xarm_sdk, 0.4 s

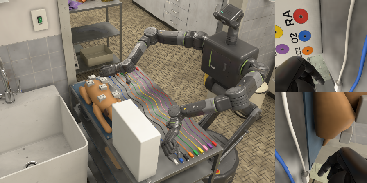R 579 -535 38, -9 -83 -55, 100 -9 -2, 10, tips 15 29 124, 16 64 125, 6 44 74, -10 40 66, -21 39 60. L 662 284 42, 8 84 -54, -99 10 1, 11, tips 15 -29 124, 15 -65 126, 6 -44 75, -10 -40 66, -21 -39 60. Base. Camera 1389 915 1141, -48 -64 -60, -81 58 4
right.set_servo_cartesian([578.9, -534.9, 37.7, -178.1, 56.7, 86.2])
right.set_gripper_position(89)
right.move_thumb(14.9, 28.9, 124.3)
right.move_index(15.5, 64.1, 125.2)
right.move_middle(6.2, 43.8, 74.2)
right.move_ring(-10.0, 40.4, 66.1)
right.move_little(-21.5, 39.3, 59.9)
left.set_servo_cartesian([661.7, 284.3, 42.0, 178.5, 57.2, -97.0])
left.set_gripper_position(93)
left.move_thumb(15.4, -28.6, 124.3)
left.move_index(15.4, -64.5, 125.5)
left.move_middle(6.3, -43.8, 74.7)
left.move_ring(-9.7, -40.1, 66.3)
left.move_little(-21.1, -38.7, 60.0)
base.move(0.0, 0.0, 0.0)

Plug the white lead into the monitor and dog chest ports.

right.set_servo_cartesian([578.7, -533.6, 38.7, -178.1, 56.6, 86.3])
right.set_gripper_position(88)
right.move_thumb(14.8, 29.2, 124.4)
right.move_index(15.3, 64.6, 125.2)
right.move_middle(6.1, 43.7, 74.1)
right.move_ring(-10.0, 40.5, 66.2)
right.move_little(-21.3, 39.3, 60.0)
left.set_servo_cartesian([661.5, 285.9, 41.8, 178.4, 57.2, -97.0])
left.set_gripper_position(88)
left.move_thumb(15.3, -28.6, 123.9)
left.move_index(14.9, -64.9, 125.8)
left.move_middle(5.9, -43.7, 74.6)
left.move_ring(-9.8, -40.9, 65.8)
left.move_little(-21.0, -38.7, 59.3)
